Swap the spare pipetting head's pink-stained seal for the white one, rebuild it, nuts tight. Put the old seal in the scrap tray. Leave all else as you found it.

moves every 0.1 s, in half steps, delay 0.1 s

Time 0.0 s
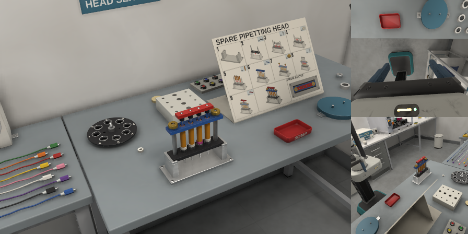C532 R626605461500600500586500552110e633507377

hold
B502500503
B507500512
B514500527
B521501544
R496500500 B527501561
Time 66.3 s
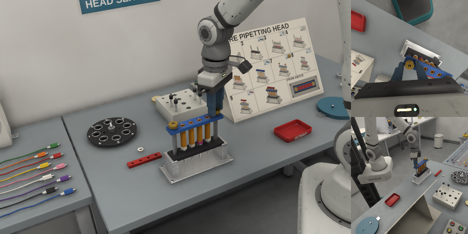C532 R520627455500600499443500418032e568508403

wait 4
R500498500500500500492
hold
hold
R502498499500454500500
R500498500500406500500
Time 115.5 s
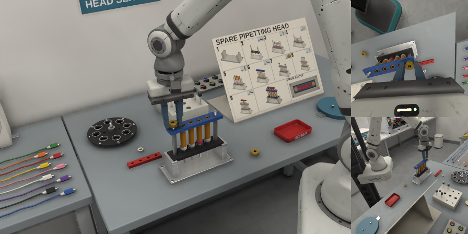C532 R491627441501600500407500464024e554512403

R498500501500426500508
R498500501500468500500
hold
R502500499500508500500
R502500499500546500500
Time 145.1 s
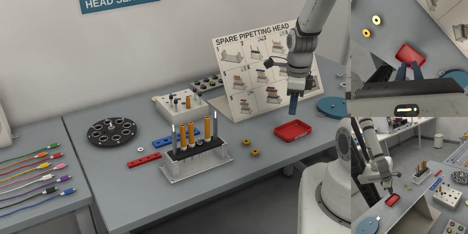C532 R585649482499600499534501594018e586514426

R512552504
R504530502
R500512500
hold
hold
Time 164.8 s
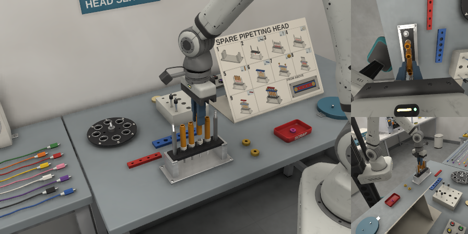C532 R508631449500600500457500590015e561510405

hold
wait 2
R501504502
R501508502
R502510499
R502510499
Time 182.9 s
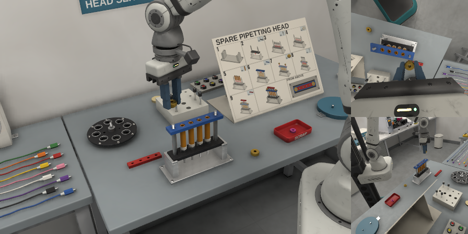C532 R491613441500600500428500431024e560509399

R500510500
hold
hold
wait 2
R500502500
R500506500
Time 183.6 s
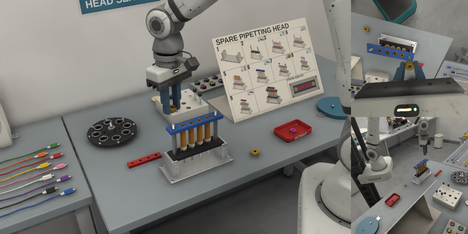C532 R491616441500600500427500431024e559510400

R500510500
R500512500
R500512500
R500510500
R502510499
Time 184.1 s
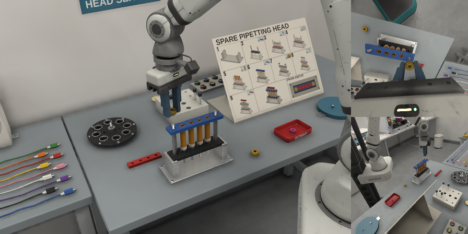C532 R491618441500600500427500431024e558510400

R502510499
R500510500
R500510500
R500510500
R500510500
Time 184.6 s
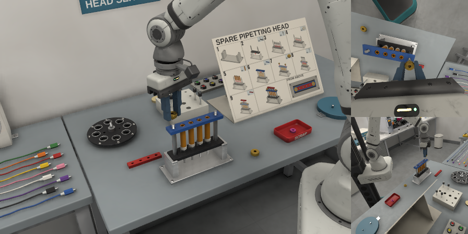C532 R491621441500600500427500431024e557511401

R500510500
R500510500
R502510499
R502510499
R500508500
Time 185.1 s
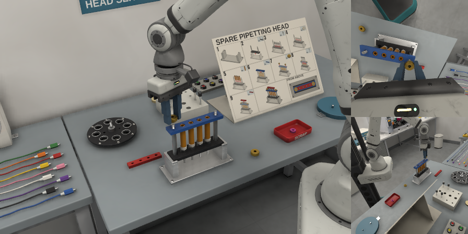C532 R491623441500600500427500431024e556511402

R500506500
R500506500
R500506500
R500506500
R500506500
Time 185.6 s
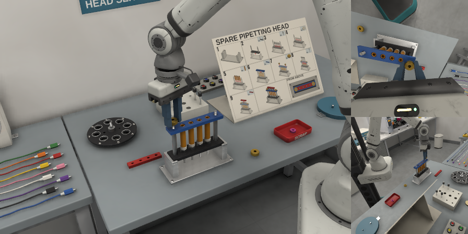C532 R491625441500600500427500431024e555512402

R500504500
R500502500
R500502500
hold
hold
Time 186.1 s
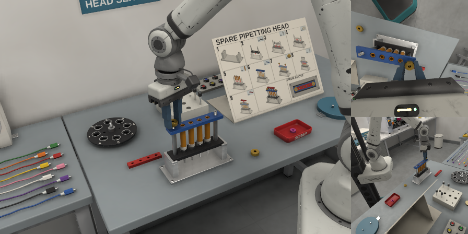C532 R491626441500600500427500431024e554512403

hold
R500498500500546500500
R500498500499592498500
R500498500499618498500
R500500500500618500500
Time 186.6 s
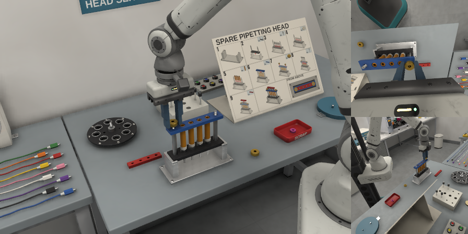C532 R491626441500600499406500465024e554512403

R500500500500618500500
R500500500500620500500
R500500500500620500500
R500500500500620500500
R500500500500618500500
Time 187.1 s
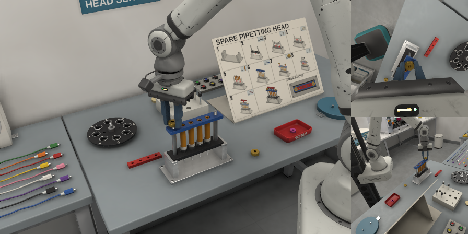C532 R491627441500600500422500562024e554512403

R500500500499620498500
R500500500499620498500
R502498499500620500500
R502498499498620501500
R500498500498620501500
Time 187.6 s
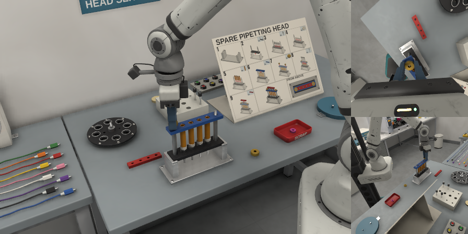C532 R491627441500600500513500599024e554512403

R500498500498620501500
R500498500500620500500
R502498499500620500500
R500498500500620500500
R500498500498620501500
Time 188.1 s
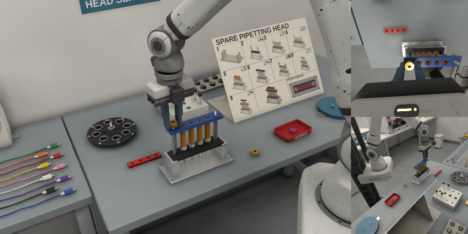C532 R491627441500600500592500539024e554512403

R500498500498620501500
R500498500500618500500
R500498500500618500500
R500498500500620500500
R500498500500620500500
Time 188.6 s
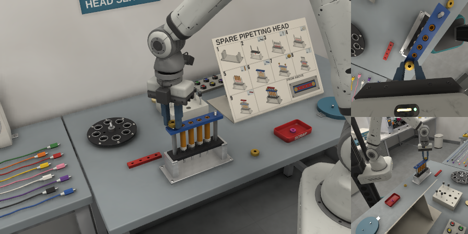C532 R491627441500600500581500441024e554512403

R502498499500620500500
R502498499500620500500
R500498500500620500500
R500498500500612500510
R500498500500574500508
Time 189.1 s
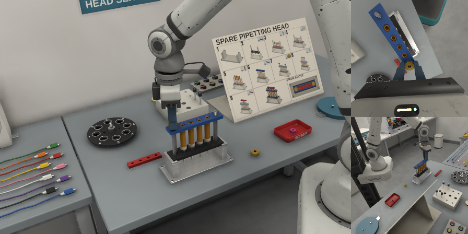C532 R491627441500600500491500400024e554512403

R500498500500532500500
hold
R500500500500492500500
R500500500500454500500
R502500499500412500500
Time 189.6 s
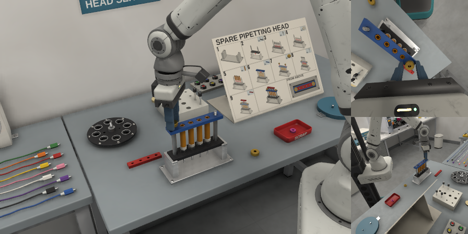C532 R491627441500600500472500404032e554512403

R502500499500386500500
R500500500500380500500
R500500500500378500500
R500500500500378500500
R500500500500380500500
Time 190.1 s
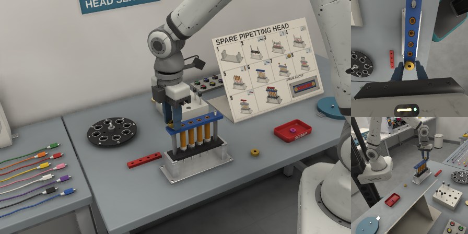C532 R491627441500600500565500424032e554512403

R500500500500380500500
R500500500500380500500
R500500500500380500500
R500498500500380500500
R500500500500380500500
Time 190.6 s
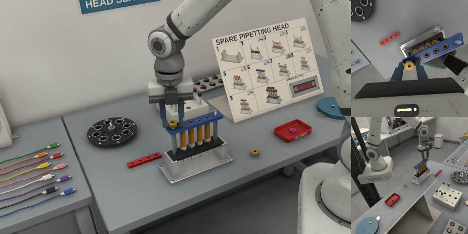C532 R491627441500600500599500517032e554512403

R500500500500380500500
R500500500500380500500
R500498500500378500500
R500498500500378500500
R500500500500380500500
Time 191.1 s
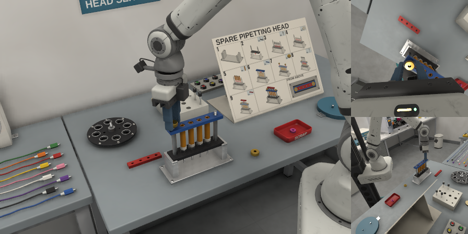C532 R491627441500600499535500594032e554512403

R500500500500380500500
R500500500501380502500
R502500499501380502500
R502500499500380500500
R500500500500380500500
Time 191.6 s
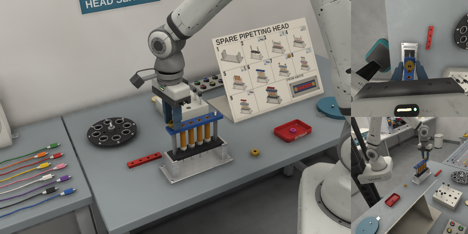C532 R491627441500600500437500578032e554512403

R500500500500380500500
R500498500501380502500
R500498500501380502500
R500500500500380500500
R500500500500380500500
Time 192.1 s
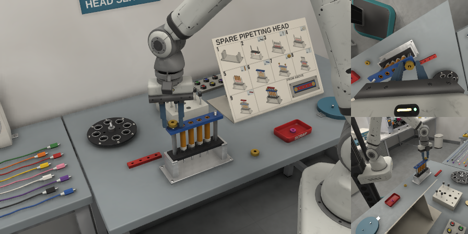C532 R491627441500600499401500485032e554512403

R500500500500386500500
R500498500501424502500
hold
R500500500
R500500500500500500488
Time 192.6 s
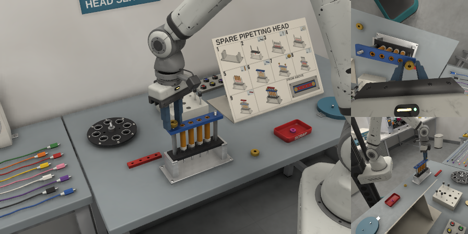C532 R491627441500600500430500428032e554512403

hold
hold
R500500500500500500492
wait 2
R500500500500548500504
R500500500500594500500
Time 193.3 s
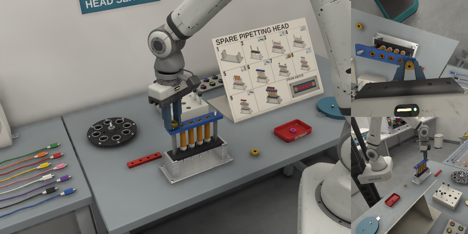C532 R491627441500600500430500428024e554512403

R500500500499618498500
R500500500499618498500
R502500499500620500500
R502500499500622500500
R502500499500622500500
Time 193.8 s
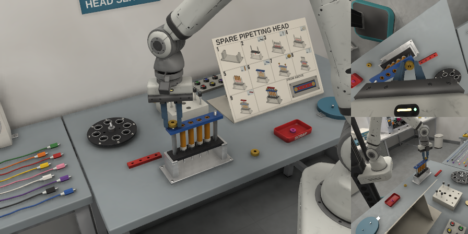C532 R490627441500600500401500512024e554512403

R501500502499620498500
R501500502499620498500
R501500502500620500500
R502500499500622500500
R502500499500620500500
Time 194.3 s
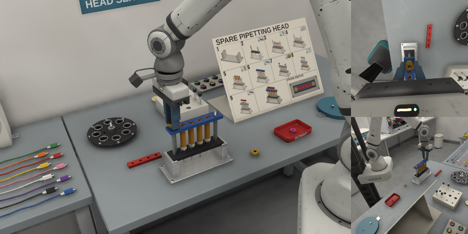C532 R491627441500600500460500592024e554512403

R500500500498620501500
R500500500498620501500
R500500500498622501500
R500500500497622499500
R500500500497620499500
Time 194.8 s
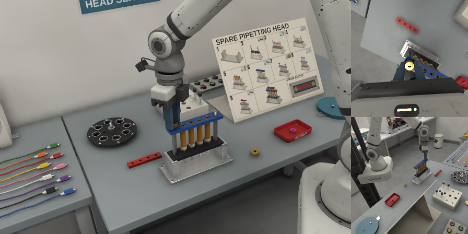C532 R491627441500600500559500581024e554512403

R500500500500620500500
R500500500500620500500
R500500500500620500500
R500500500500620500500
R500500500500622500500
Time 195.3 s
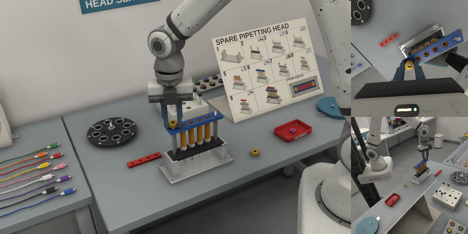C532 R491627441500600500599500490024e554512403

R500500500500622500500
R500500500500620500500
R500500500500620500500
R500500500500620500500
R500500500500620500500
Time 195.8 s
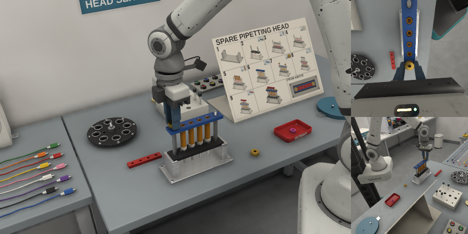C532 R491627441500600500541500409024e554512403

R500500500500614500510
R500500500500576500508
hold
hold
R500500500500492500500
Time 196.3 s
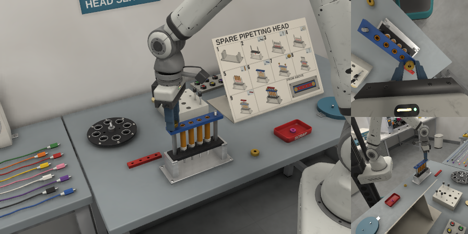C532 R491627441500600500468500405032e554512403

R500500500500454500500
R500500500500412500500
R500500500500386500500
R500500500500380500500
R500500500500378500500
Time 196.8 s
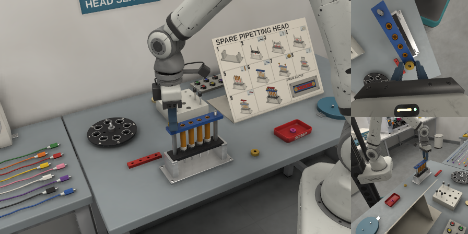C532 R491627441500600500517500401032e554512403

R500498500500378500500
R500498500500380500500
R500500500500380500500
R500500500500380500500
R502500499500380500500
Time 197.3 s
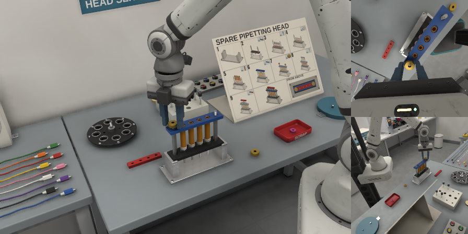C532 R491627441500600500594500465032e554512403

R502498499500380500500
R500500500500380500500
R500500500500380500500
R500500500500380500500
R500500500500380500500
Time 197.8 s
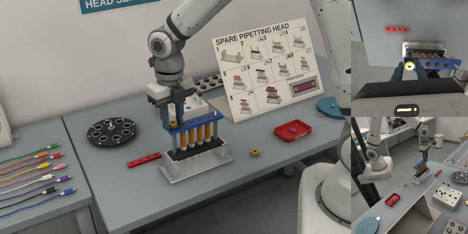C532 R491627441500600500577500563032e554512403

R500500500500380500500
R500500500500378500500
R500498500500378500500
R500498500500380500500
R500500500501380502500
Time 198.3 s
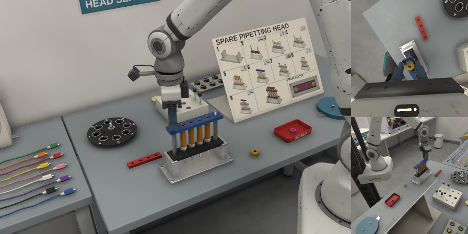C532 R491627441500600499484501599032e554512403

R500500500501380502500
R500500500501380502500
R500500500500380500500
R500500500500380500500
R500500500502380499500
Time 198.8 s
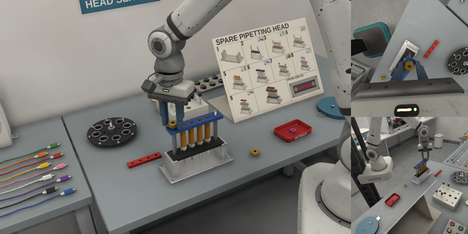C532 R491627441500600499407500536032e554512403

R500500500501380502500
R500500500500378500500
R503498501500386500500
R502498499500426500500
R500500500501470502500
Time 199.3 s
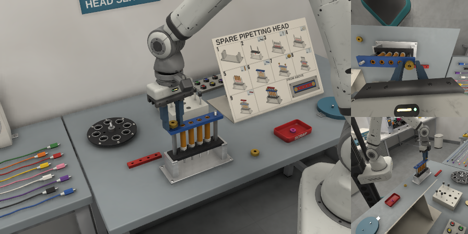C532 R491627441501600499421500439032e554512403

hold
R500500500500500500488
hold
hold
hold
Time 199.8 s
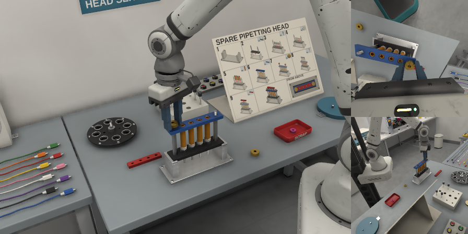C532 R491627441500600500430500429025e554512403

R500500500500500500493
R500500500500500500493
R500500500500500500504
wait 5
R500500500500546500500
R500500500500592500500
R500500500500618500500
R500500500500620500500
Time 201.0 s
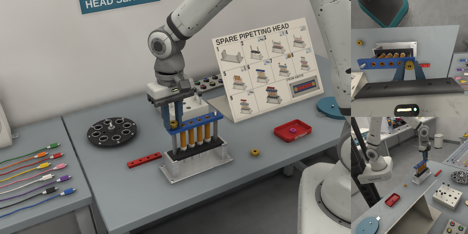C532 R491627441500600500408500461024e554512403

R500500500500620500500
R500500500500620500500
R500500500500620500500
R500500500498622501500
R500500500498622501500
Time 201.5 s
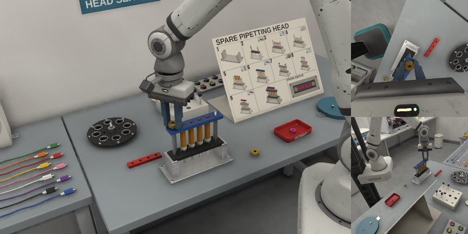C532 R491627441500600500420500560024e554512403

R500500500500620500500
R500500500499620498500
R500500500499620498500
R500500500500620500500
R500500500500620500500
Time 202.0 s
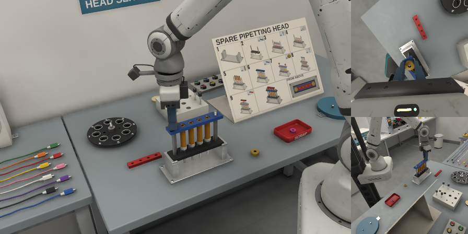C532 R491627441501600500511500599024e554512403

R500500500498620501500
R500500500498622501500
R500500500500622500500
R500500500500620500500
R500500500500620500500
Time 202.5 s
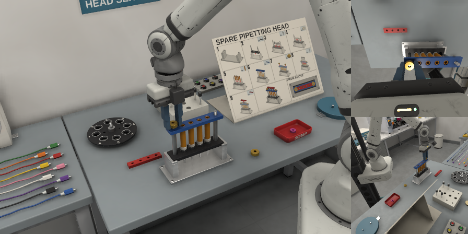C532 R491627441501600500592500540024e554512403

R500500500500620500500
R500500500500620500500
R500500500500620500500
R500500500500620500500
R500500500500620500500
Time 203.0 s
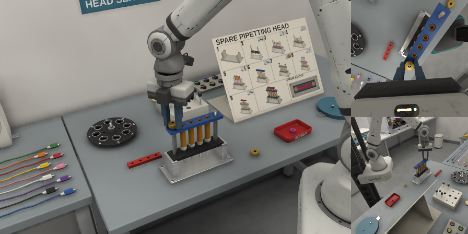C532 R491627441501600500581499442024e553512403

R500500500500620500500
R500500500500622500500
R500500500500622500500
R500500500500612500510
R500500500500574500508
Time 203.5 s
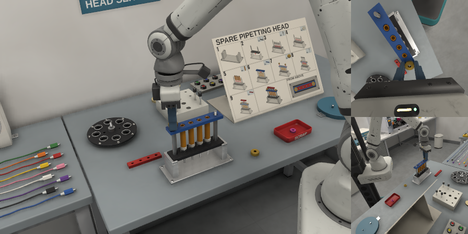C532 R491627441500600500491500400024e553512403

hold
R500500500500506500500
R500500500500492500500
R500500500500454500500
R500500500500410500500
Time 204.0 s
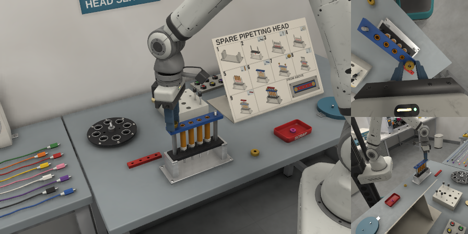C532 R491628441500600500472500404032e553512403

R500500500500386500500
R500498500500380500500
R500498500500380500500
R500500500500380500500
R500500500500380500500
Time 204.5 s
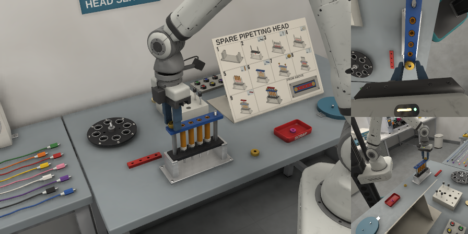C532 R491627441501600500564500424032e553512403

R502500499500380500500
R502498499498378501500
R500500500500378500500
R500500500500380500500
R500500500500380500500
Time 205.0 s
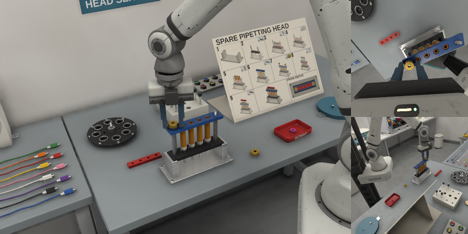C532 R491628441500600500598500518032e554512403

R500500500500380500500
R500500500500380500500
R500500500500380500500
R500498500500380500500
R500498500500380500500
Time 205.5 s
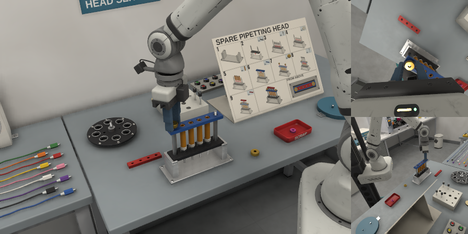C532 R491628441500600499535500594032e553512403

R500500500500380500500
R500500500501380502500
R500500500501380502500
R500500500500378500500
R500500500500378500500
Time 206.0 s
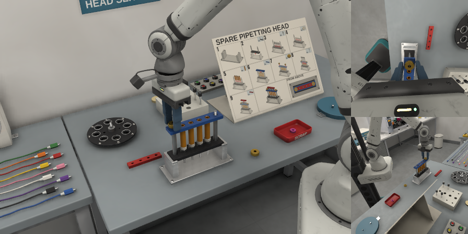C532 R491627441500600500437500578032e554512403

R500500500500380500500
R502498499501380502500
R502500499501380502500
R500500500500380500500
R501500502500380500500
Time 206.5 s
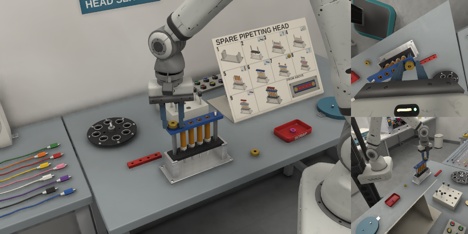C532 R491628441500600499401500485032e554512403

R500500500500386500500
R500500500501426502500
R500500500500468500500
hold
R500498500500500500487
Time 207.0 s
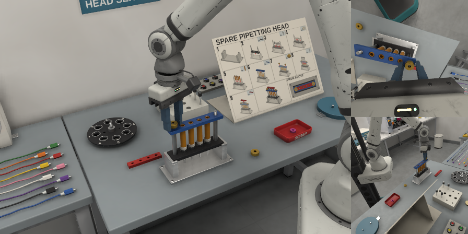C532 R491628441500600499431500428032e554512403

hold
hold
hold
hold
hold
R500500500500500500493
hold
R500500500500500500504
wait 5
R500500500500546500500
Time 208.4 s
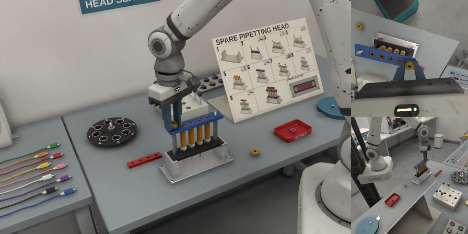C532 R491627441500600499430500428024e554512403

R500500500500594500500
R500500500500620500500
R500500500500620500500
R500500500500620500500
R500500500500620500500
